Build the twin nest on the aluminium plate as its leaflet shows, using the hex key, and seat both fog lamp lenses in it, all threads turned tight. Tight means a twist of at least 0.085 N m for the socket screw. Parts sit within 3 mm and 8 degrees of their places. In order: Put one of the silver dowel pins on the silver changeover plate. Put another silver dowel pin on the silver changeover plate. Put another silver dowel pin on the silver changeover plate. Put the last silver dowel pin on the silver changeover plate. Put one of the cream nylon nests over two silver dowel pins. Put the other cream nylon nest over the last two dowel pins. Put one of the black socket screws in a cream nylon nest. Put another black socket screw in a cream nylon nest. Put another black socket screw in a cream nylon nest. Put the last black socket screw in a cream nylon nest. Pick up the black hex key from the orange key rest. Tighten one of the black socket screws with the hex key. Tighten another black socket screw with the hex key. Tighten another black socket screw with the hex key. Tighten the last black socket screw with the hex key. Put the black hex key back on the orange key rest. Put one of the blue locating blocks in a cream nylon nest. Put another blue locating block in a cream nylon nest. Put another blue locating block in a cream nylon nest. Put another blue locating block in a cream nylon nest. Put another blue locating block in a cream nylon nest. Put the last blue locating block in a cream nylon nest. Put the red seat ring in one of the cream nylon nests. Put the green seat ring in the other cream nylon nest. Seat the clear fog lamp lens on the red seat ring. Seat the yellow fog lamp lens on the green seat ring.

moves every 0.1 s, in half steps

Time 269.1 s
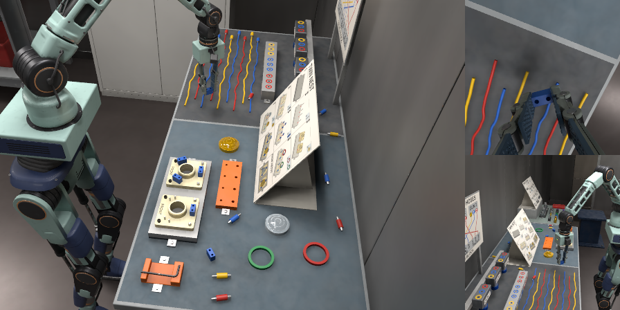C544 R490725566501600501414501449027e437598525

R479468377
R479478377
R478484374496502503500
R478488374498504504500
R478492374499504502500
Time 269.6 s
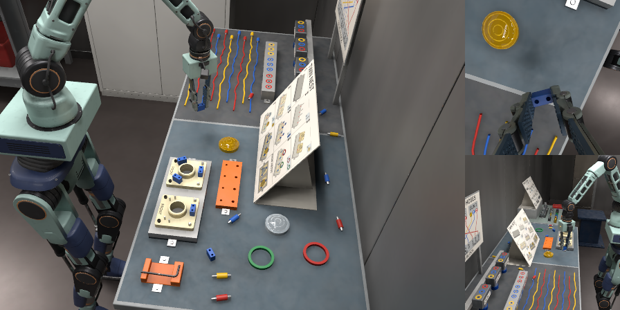C544 R484719532500600501412500452027e430585507

R478494374499504502500
R478498374497504501500e479480452
R478500374e481484455
R479502377499504502500e488486452
R479504377500504500500e493490450
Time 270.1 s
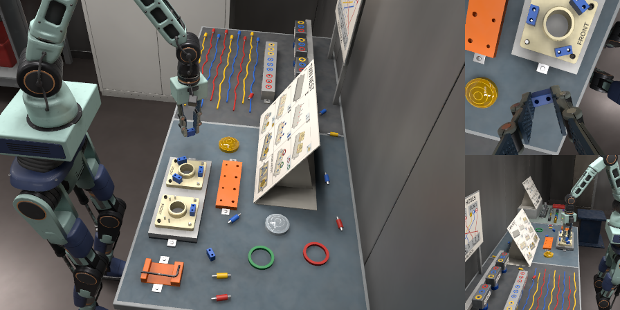C544 R479718498500600500411500455027e425579492

R479508372500504500500e497494452
R479510377
R479514377497502501500
R479516381497504501500
R480520386
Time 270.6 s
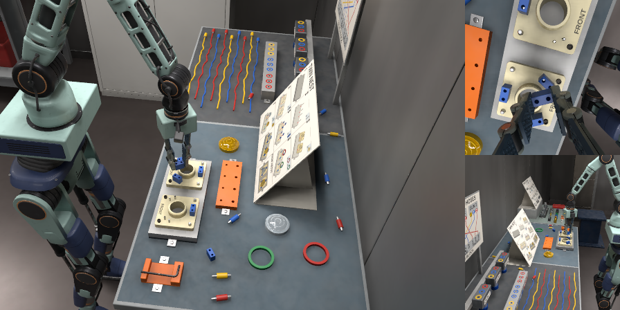C544 R473721464500600501409500457027e426579478

R485522407
R487524429
R493524455
R496522477
R498514492
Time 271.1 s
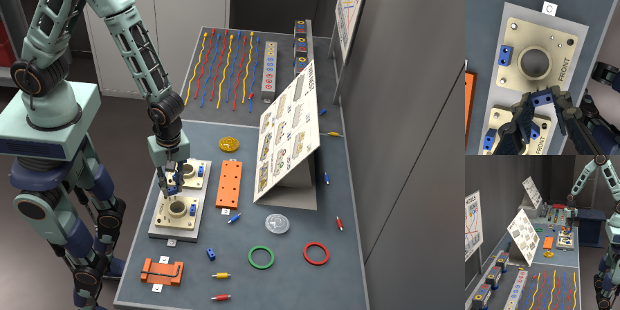C544 R471728447500600500409500458027e431583468

hold
hold
R502498501500502500500
hold
hold
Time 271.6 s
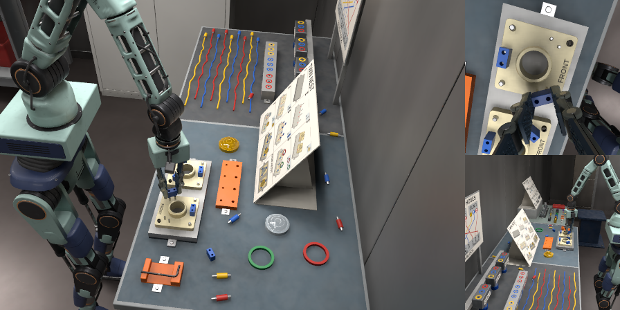C544 R471728447500600500409500459027e431583468

R501502498
R503504499
R503506499500502500500
R502508501
R500510500
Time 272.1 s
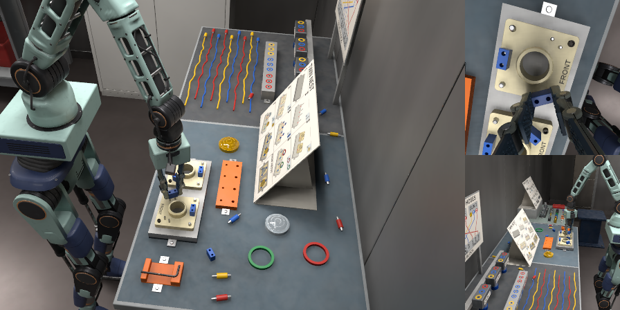C544 R471730447500600500409500459027e432584468

R500514500
R500516500
R500518500
R500516500
R500506500
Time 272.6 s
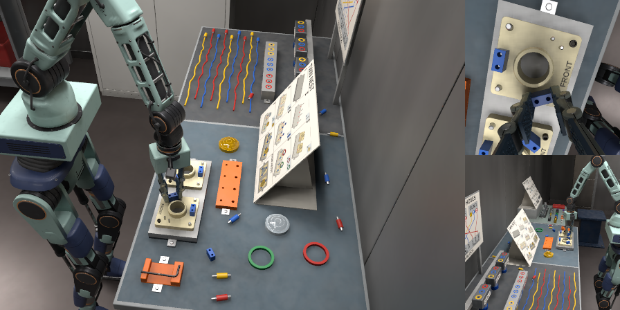C544 R471733447500600500409500459027e435586466

R500502500
hold
hold
R500500500500500500510
hold
hold
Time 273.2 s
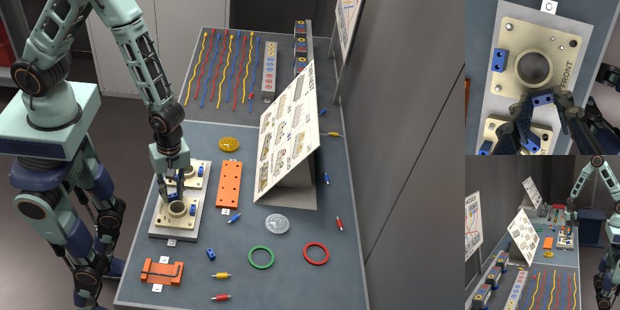C544 R471733447500600500409500459036e435586466

hold
R500498500
R500484500
R504468497500502500500
R515456481500514500500
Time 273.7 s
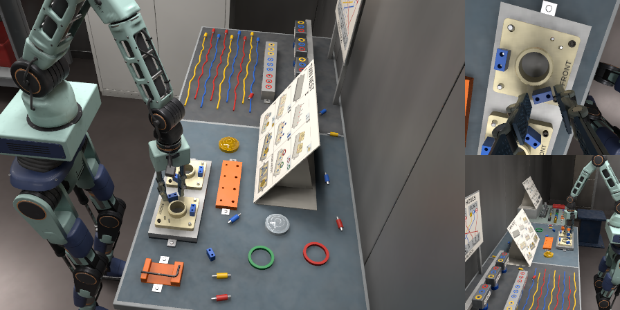C544 R471730447500600500408500460037e432584467

R529452459500530500506
R545462440500554500500e511506504
R554476427500574500500
R557490422500582500500
R554500423498584499500
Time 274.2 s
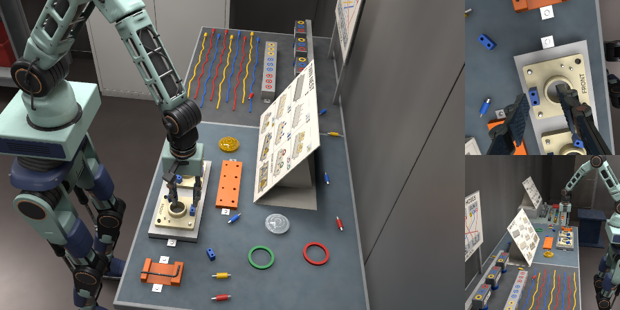C544 R483721430500600501401500513043e436587466

R555508425498586499500
R555514430498584499500
R549526431498580499500
R545538436498574499500e559568484
R533548452498558499500e551564487
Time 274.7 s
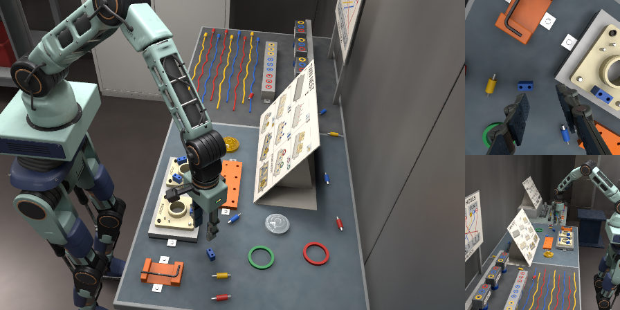C544 R497727411500600501438499578043e452602462

R524552470498540499500
R511544483498522499500
R504530493
R502514501
hold
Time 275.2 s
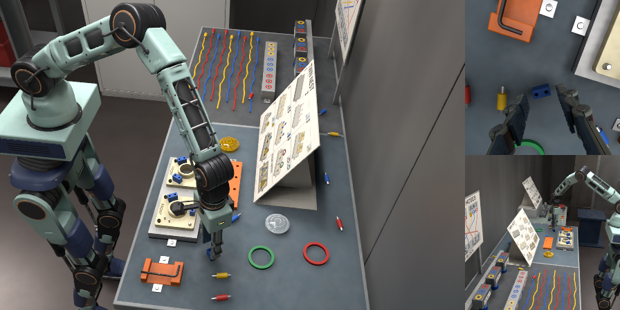C544 R501736407500600500454499589043e457611459

R499502502
hold
hold
hold
R501508498
R502516496
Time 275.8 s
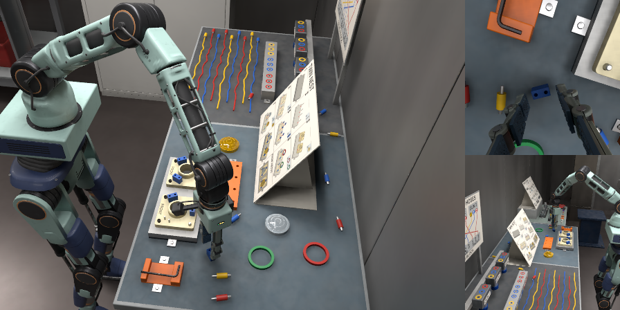C544 R500737407500600500454500589043e458612459

R502524496
R501526498
R500522500
R500516500
hold
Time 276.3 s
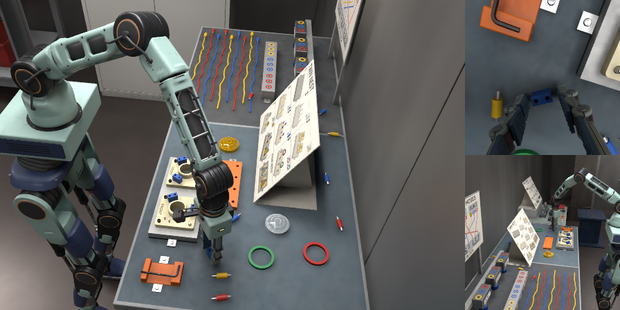C544 R501743407500600500454500589043e459615457

hold
R498500499500500500468
hold
R500500500
hold
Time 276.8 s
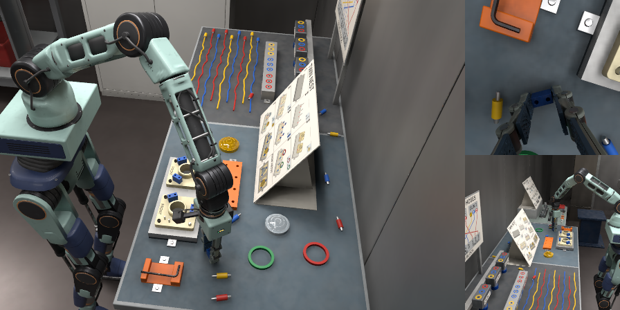C544 R501743406500600500454500589028e459615457

hold
hold
hold
hold
R500482500
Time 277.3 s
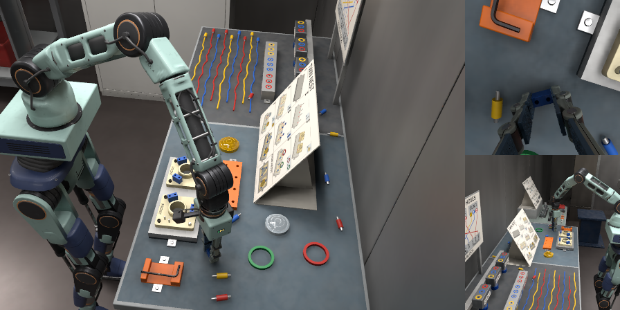C544 R501743407500600500454500589027e459615457

R496462503500498500500
R479434513500492500500
R459416528500482500500
R435416544500472500500
R415434558502464501500
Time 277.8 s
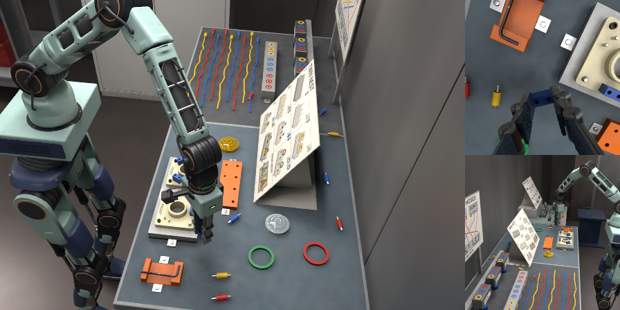C544 R492726412501600499443501582027e449599463

R405458564501460503500e428426536
R405482564501460503500e435442530
R422510555503466504500e458466514
R442532539503476504500
R468538521501488503500
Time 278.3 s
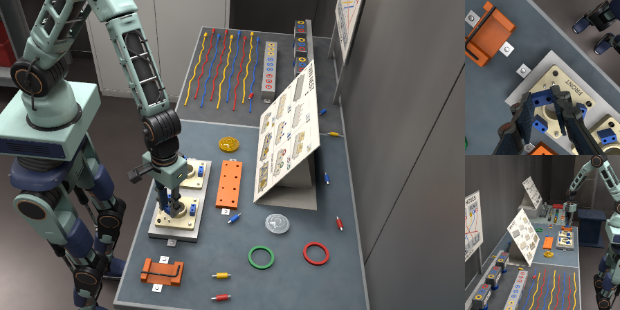C544 R470724427500600500420500560027e434585468

R489532508500496500500
R498518504
hold
hold
hold
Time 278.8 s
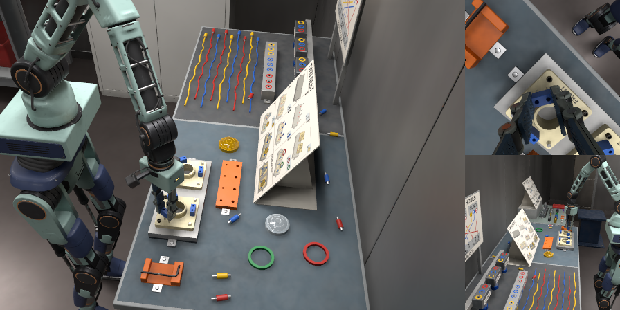C544 R469728428500600500419500558027e436587466

hold
R499502497
R499504497
R501506498
R500510500
R500512500
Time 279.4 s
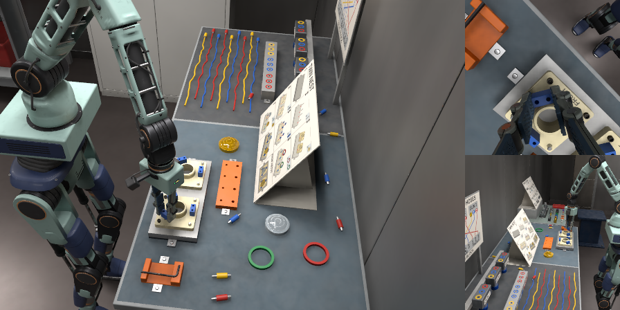C544 R469730427500600500419500559027e437587465

R500514500
R500514500
R500516500
R500512500
R500508500
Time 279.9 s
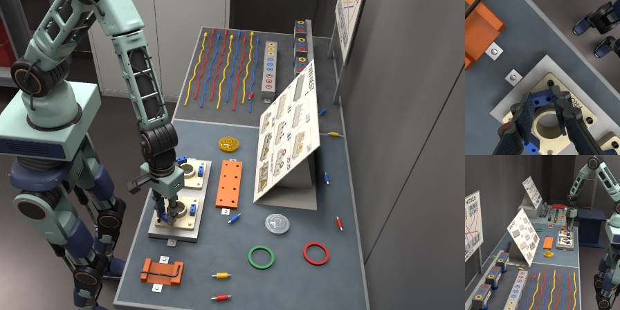C544 R469733428500600500419500558027e439589464

hold
hold
R500502500500500500510
hold
hold
hold
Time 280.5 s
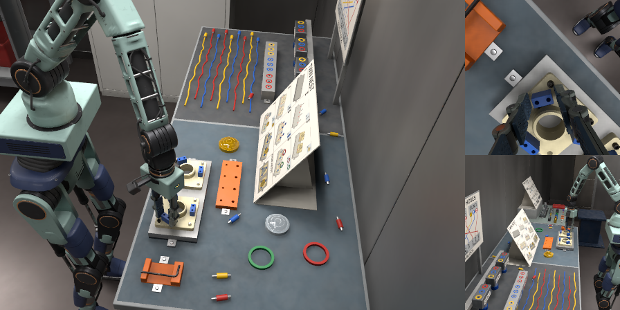C544 R469734428500600500419500558037e439590464

R500496500
R500484500
R500470500
R500454500
R500444500
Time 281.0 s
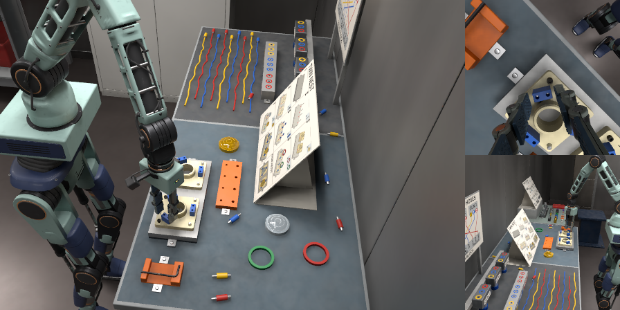C544 R469728427500600500419501558037e435586466

R500452500
R501470498
R501486498
R500496500
hold
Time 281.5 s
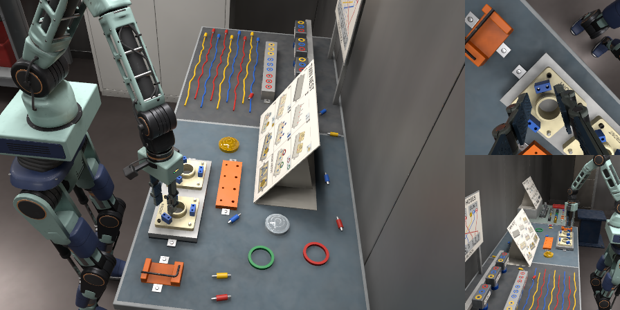C544 R469720427500600500419500558037e431583469

hold
B500498500
B503493500
B508487500
B513480500
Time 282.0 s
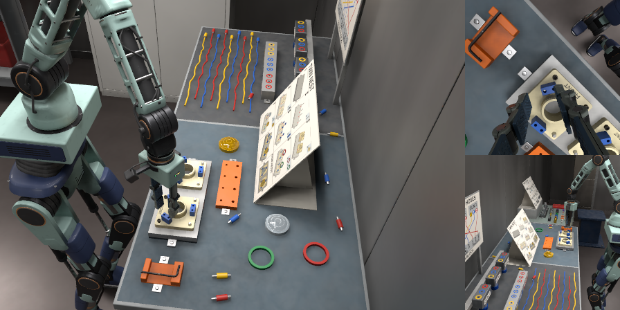C544 R471720424500600500419501558037e432583466

B516474500
B519470501
B520467501
B520467500
B520467500
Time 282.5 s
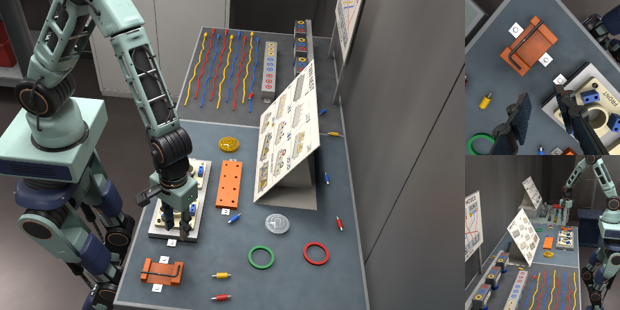C544 R480720406500600500419500558037e440583449

B519470500
B517474501
B513479500
B509485500
B505492500
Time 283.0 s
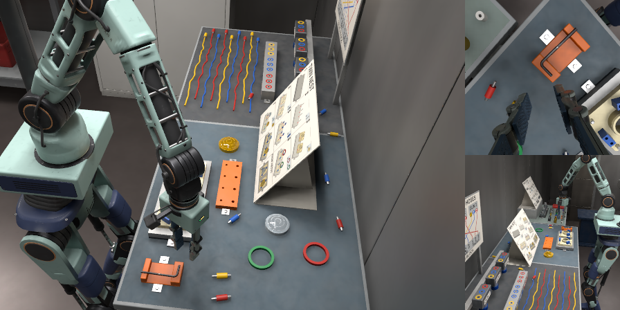C544 R486720393500600500419500558037e447583435

hold
hold
hold
hold
hold
R511488501
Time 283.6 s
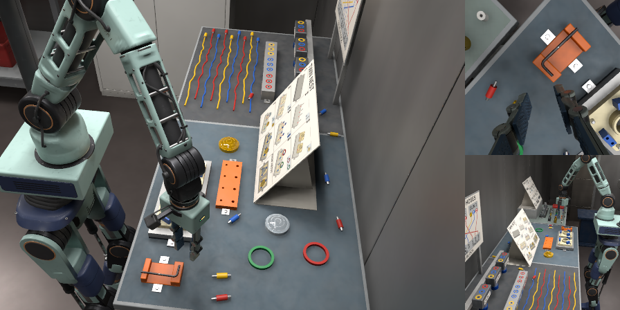C544 R486720394500600500419500558037e448583435

R527476506500502500500
R560476511501510498500
R593486517501518498540
R615498523500526496540
R625506526501530494540
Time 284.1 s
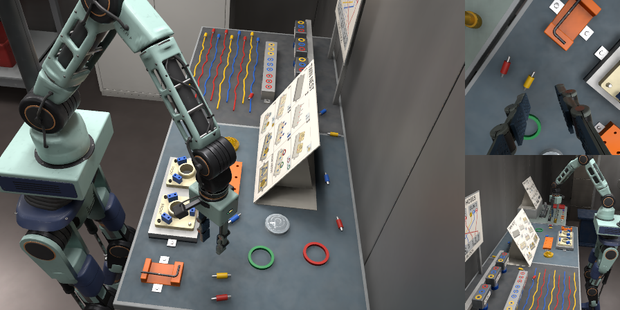C544 R505716397502600500427501568046e454586438

R628512525501532494540
R629518523502534492529e567558519
R629522523502536492500e567566519
R626524524502538492500e564570512
R624528523505536491500e560576508
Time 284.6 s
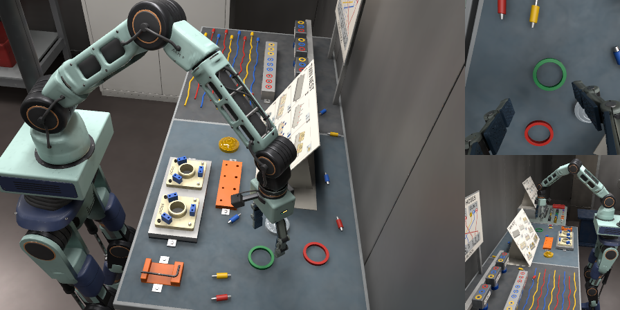C544 R539720404507600501453502588088e473603443

R625534521505536491500
R621540521505534491500
R609546521502528492500
R589548517502522492500
R565548511503516495500
